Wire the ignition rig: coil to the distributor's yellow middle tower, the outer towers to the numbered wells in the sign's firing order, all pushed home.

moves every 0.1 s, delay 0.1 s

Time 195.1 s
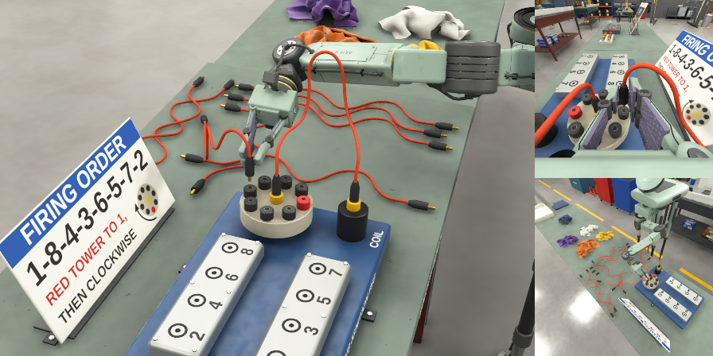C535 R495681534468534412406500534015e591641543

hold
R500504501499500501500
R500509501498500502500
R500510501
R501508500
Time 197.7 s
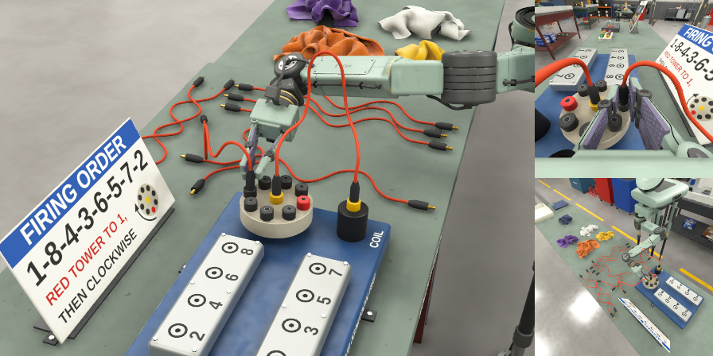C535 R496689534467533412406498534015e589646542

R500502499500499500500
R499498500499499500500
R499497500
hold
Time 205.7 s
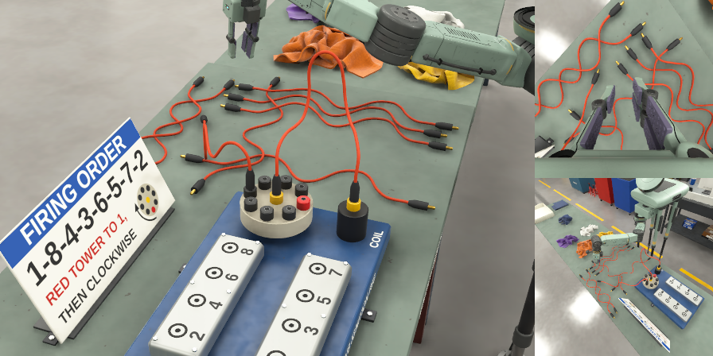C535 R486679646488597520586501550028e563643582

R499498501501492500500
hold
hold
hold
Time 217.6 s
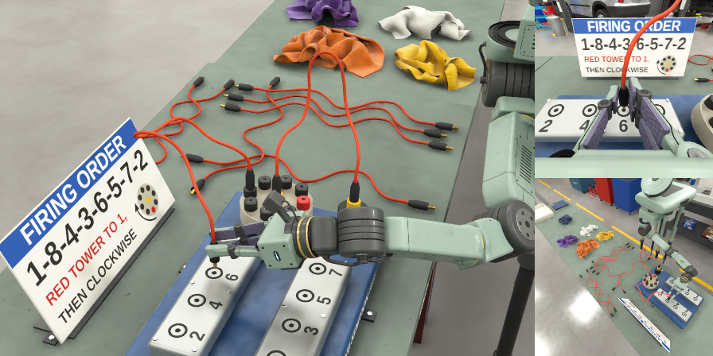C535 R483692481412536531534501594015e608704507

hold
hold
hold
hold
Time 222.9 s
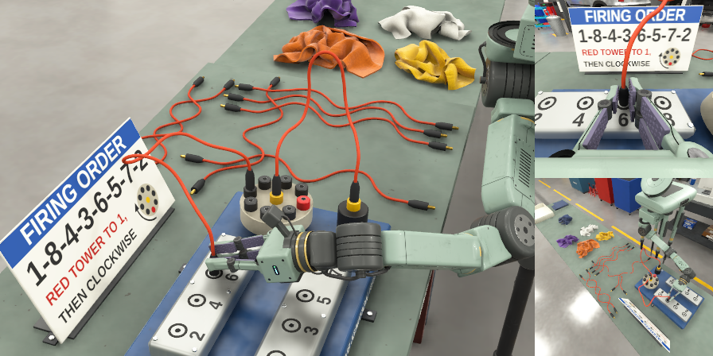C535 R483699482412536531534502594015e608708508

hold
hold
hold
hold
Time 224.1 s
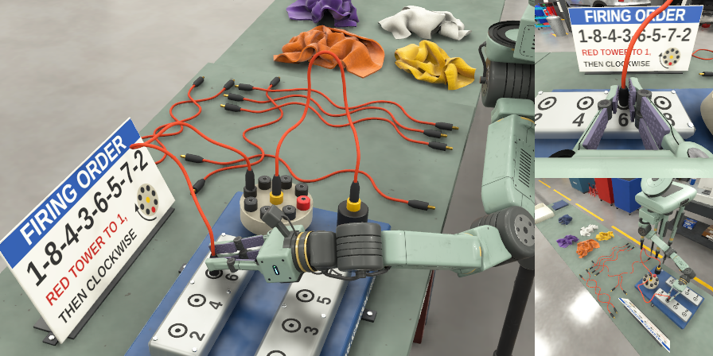C535 R483699482412536531534502594015e608708508

hold
hold
hold
hold
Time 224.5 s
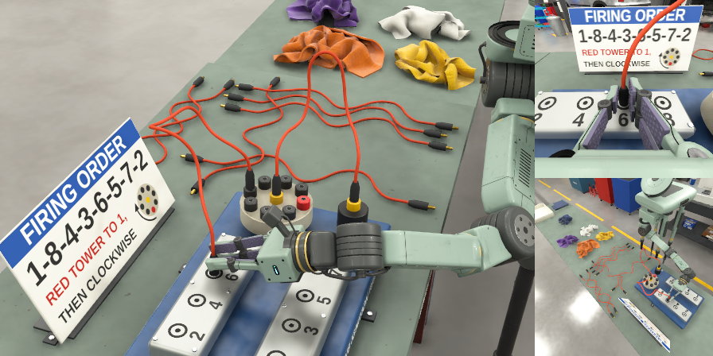C535 R483699482412536531534502594015e608708508

hold
hold
hold
hold
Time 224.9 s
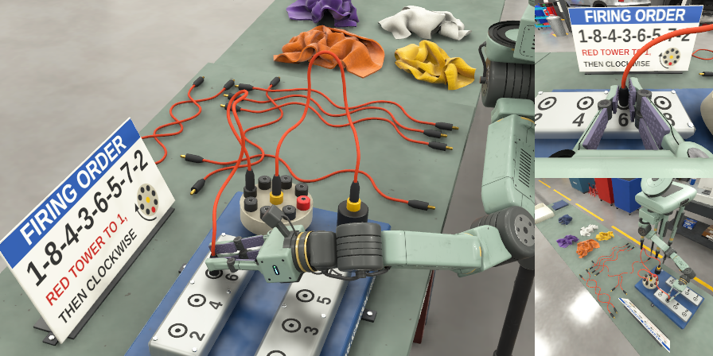C535 R483699482412536531534502594015e608708508

hold
hold
hold
hold
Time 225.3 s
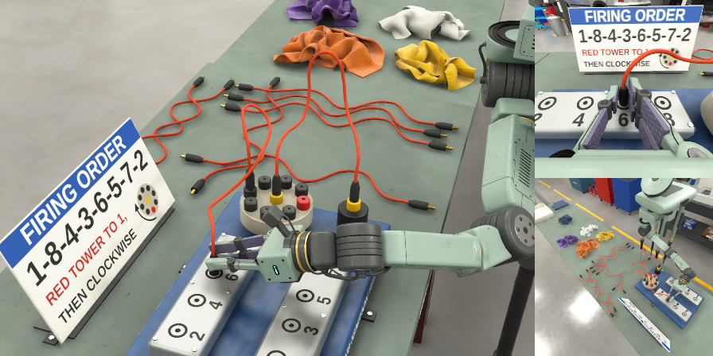C535 R483699482412536531534502594015e608708508

hold
hold
hold
R502498499500500500510
R502498499500500500508
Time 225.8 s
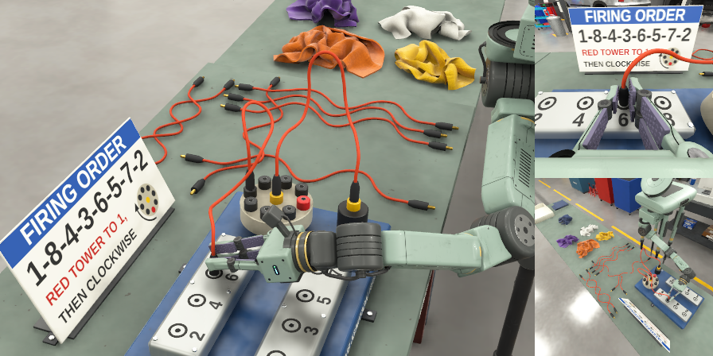C535 R483699482412536531534502594015e608708508

hold
hold
R500500500
R510494497
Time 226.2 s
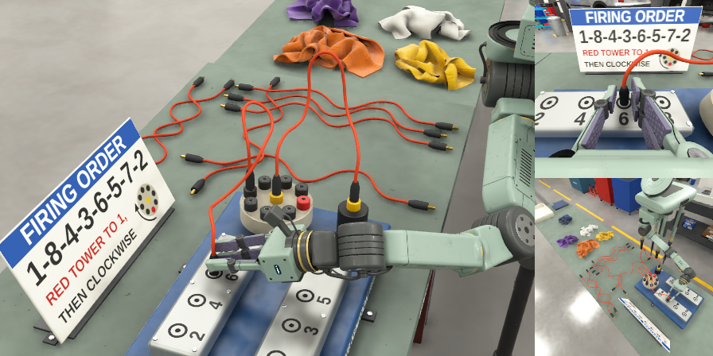C535 R483698481412536531534502594023e609708508

R522487492500500500505
R529480485500500499500
R529476479500501498500
R526470469499502496500
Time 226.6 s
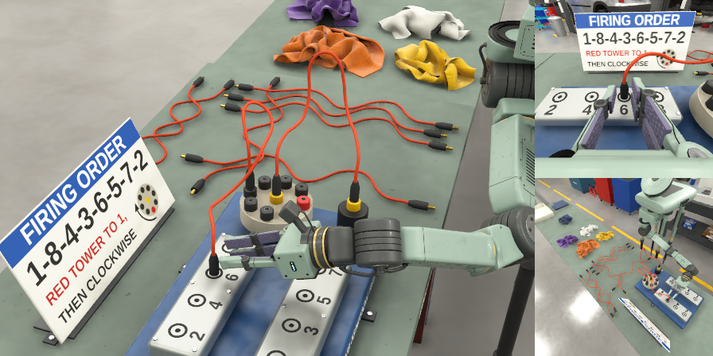C535 R492692477412537531533502594028e614704505

R524463460499502494500
R520457462499502492500
R516453471499502490500
R509447493497502488500
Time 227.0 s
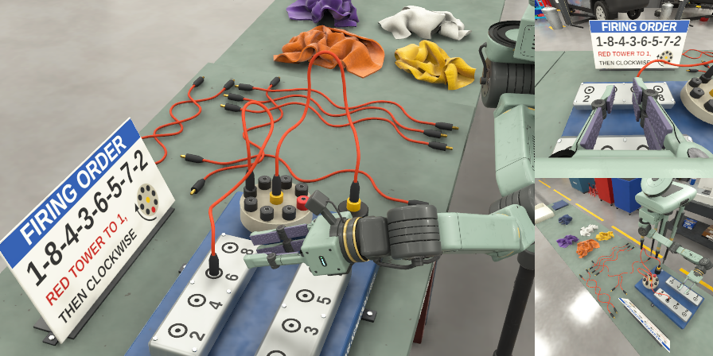C535 R502677462417545533537499593028e610682501

R504444514497502487500
R501444530497502487500
R499448539497501487500
R497451544497501488500
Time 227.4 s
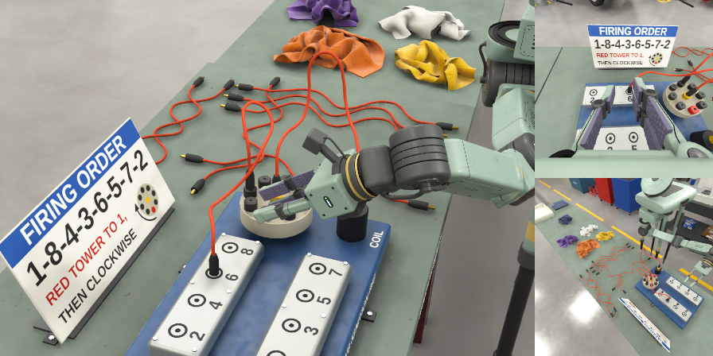C535 R504654469427560533539496592028e605660502

R496453549497501489500
R498458550497501490500
R500460553497501490500
R503465555498500490500
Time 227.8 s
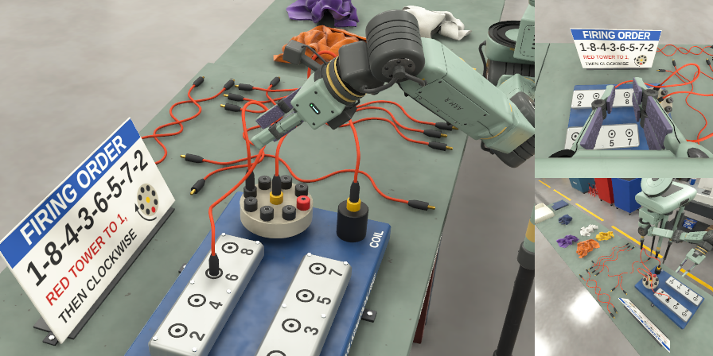C535 R503635489438572531539494592028e601645507

R507470558498500491500
R511475562498500492500
R515481563498500493500
R518488561498500494500
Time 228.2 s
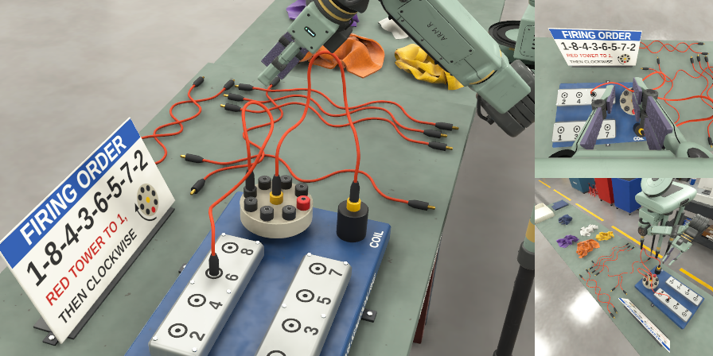C535 R506623514448581528537493592028e601636510

R522493562498500495500
R525500561499499496500
R527505560499498497500
R530512559499499496500
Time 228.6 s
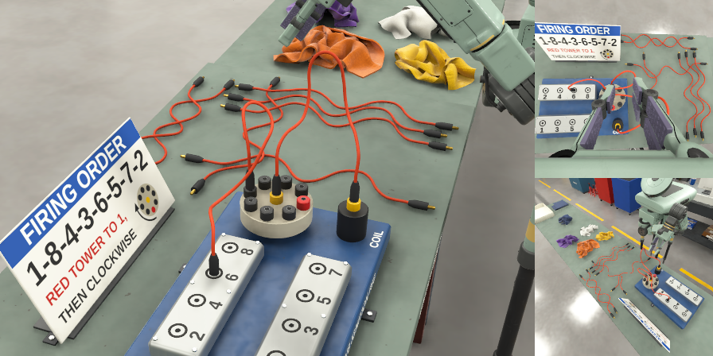C535 R515621540453585524535493593028e606633510

R532518555499500495500e505504497
R534527550498500495500e502509495
R535535544497501494500e504510494
R536542535496501493500
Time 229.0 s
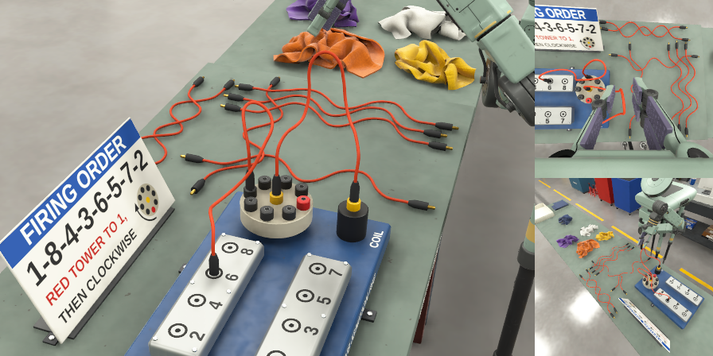C535 R528630562458589519533495594028e609635508

R536548529496502492500
R535553521495502491500
R533554514495503491500
R529550508496503492500
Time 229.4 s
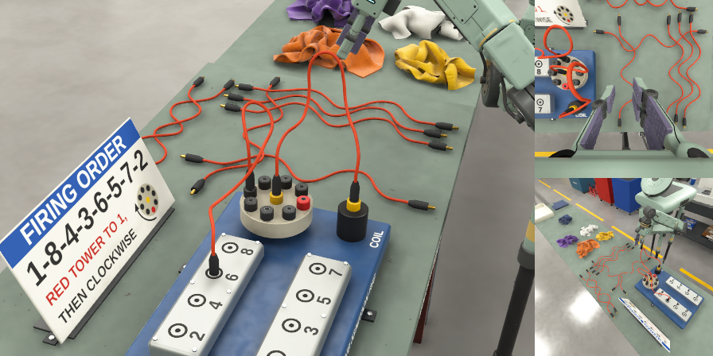C535 R543650573468594513535499594028e613640505

R523541504497502493500
R517533501497502494500
R512523500498502496500
R506513500499501498500
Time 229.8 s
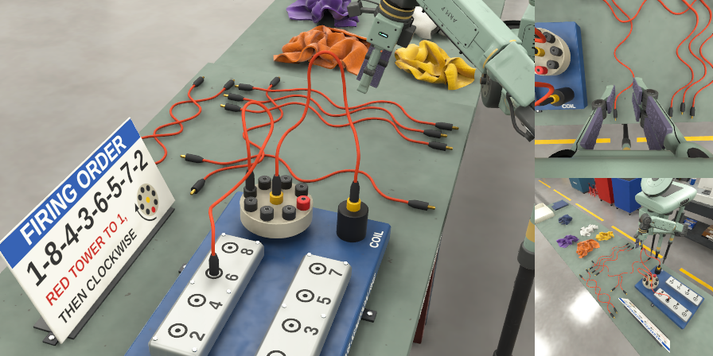C535 R552666575477597509538501593028e616645503

hold
R500501500
hold
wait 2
B498498500
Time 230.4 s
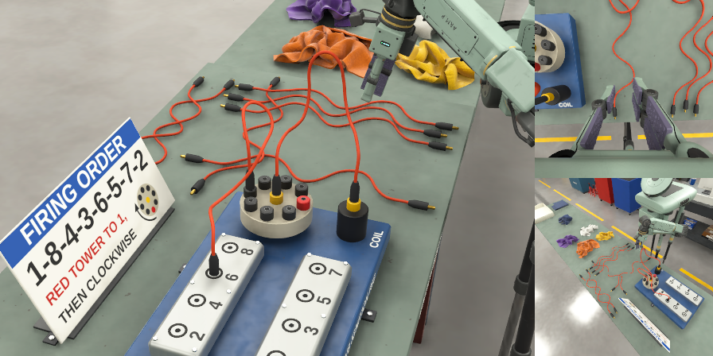C535 R553669575478597508538501593028e616645503

B489492500
B476482501
B465474501
B462471501
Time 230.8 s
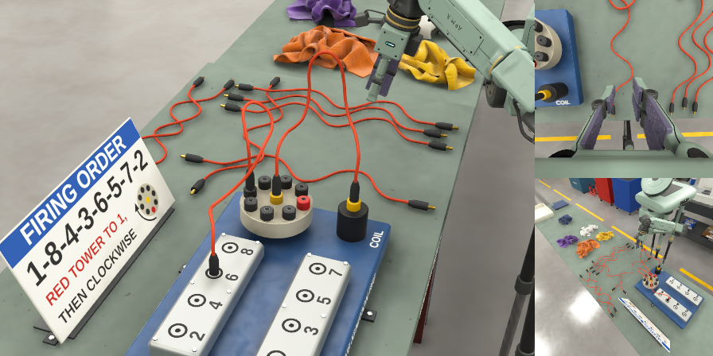C535 R560669576478597509538500593028e626645505

B465474501
B475481501
B488491500
hold
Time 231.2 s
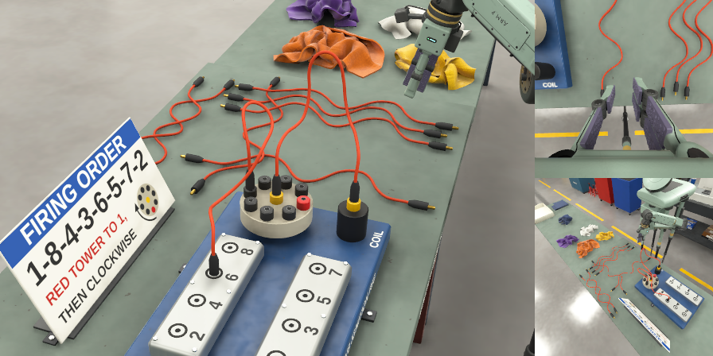C535 R577668579477597508538501593028e640645508

hold
hold
R501499500
hold
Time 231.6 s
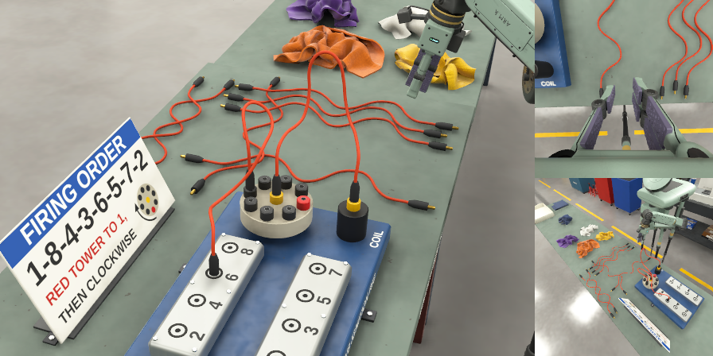C535 R576669579478597508538501593028e640645508

hold
R503508508500500495500
R508519516499500489500
R514531526497500482500
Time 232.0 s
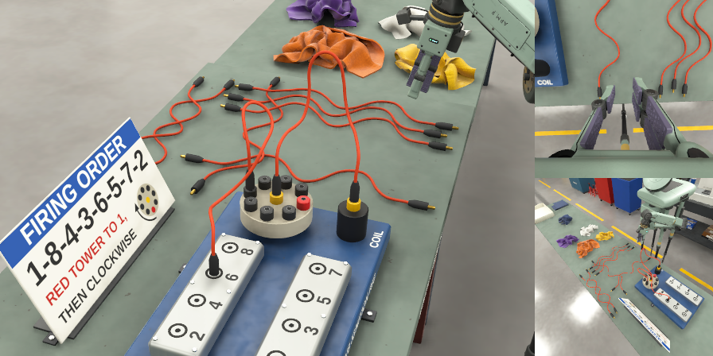C535 R577671581482598508538499593028e639645508

R519537533495501478500
R524539540493502477500
R527539542491502479500e439488529
R528539542490502482500e433499533
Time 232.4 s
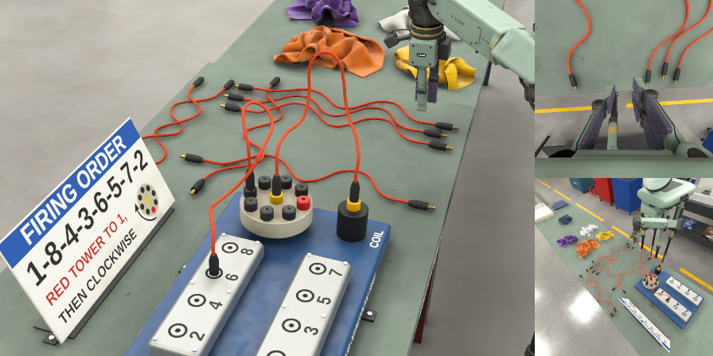C535 R586686596513599500538495592028e623637515

R525537538491501486500e439503536
R520538530493501490500e448515530
R513538520496500494500e461525520
R506533510498500497500
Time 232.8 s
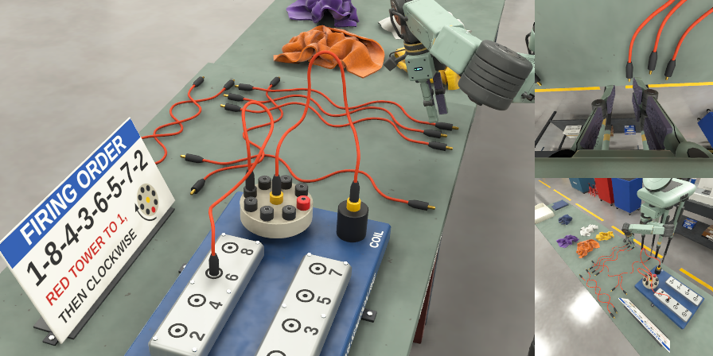C535 R596704611532594486539500592028e593641531

R503525504
R501514501
R500504500
R499500500
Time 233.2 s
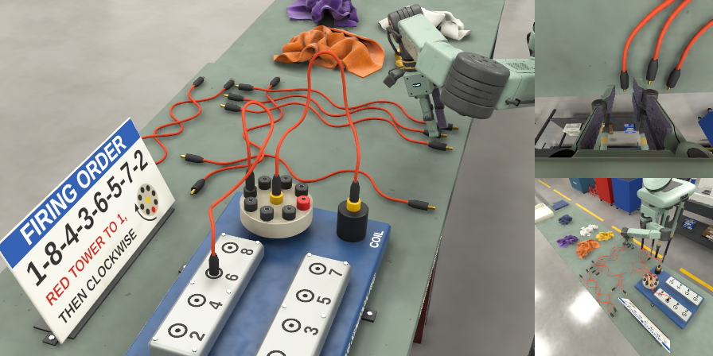C535 R596711612533593485539500592028e590644532

hold
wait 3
R499501500
hold
hold
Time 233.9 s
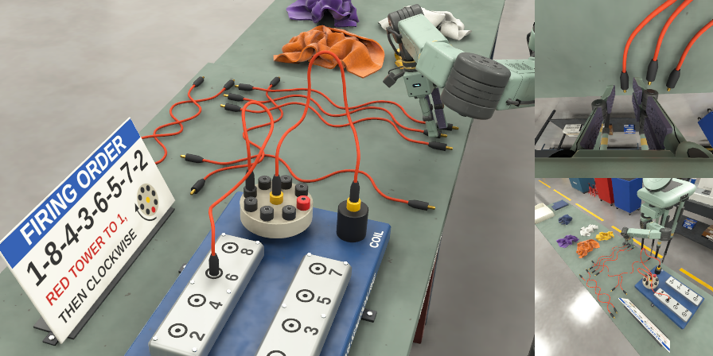C535 R596711612533593486539500592028e590645532

hold
R501511500500498501500
R501521500501497501500
R500523500
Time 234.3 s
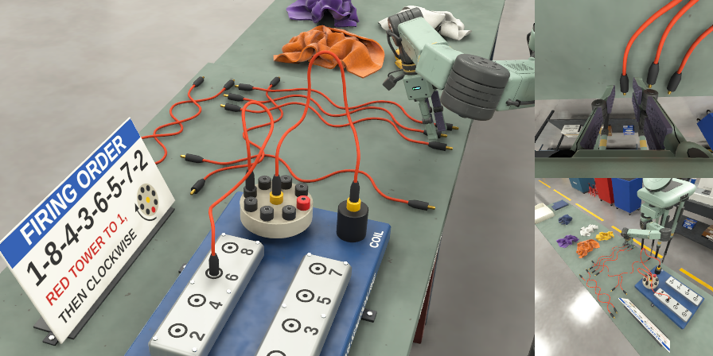C535 R596716612532594487537500593028e590646531

R500518500500499500500
R500509500
hold
R500502500500500501472
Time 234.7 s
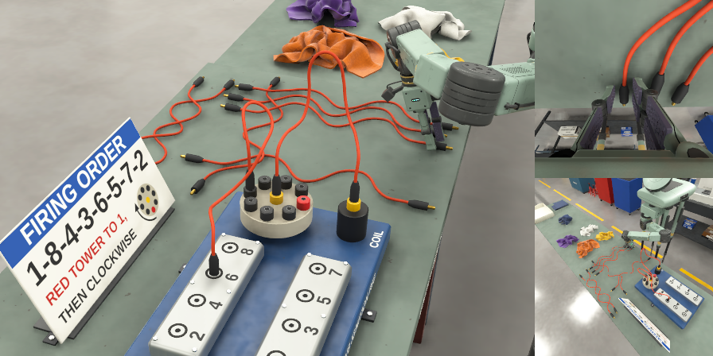C535 R596720612532594487536500593028e589648531

hold
hold
hold
hold
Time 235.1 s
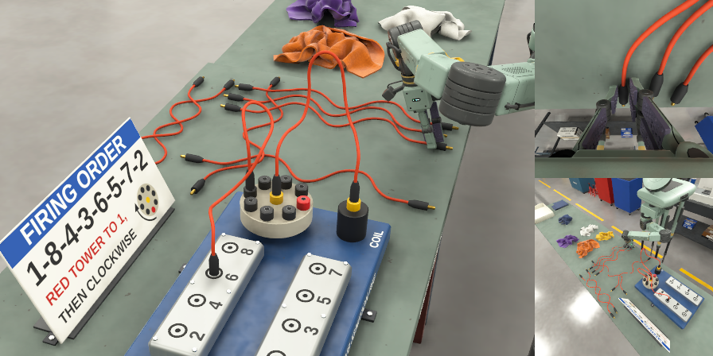C535 R596720612532594488536500593016e589648531

hold
hold
hold
hold
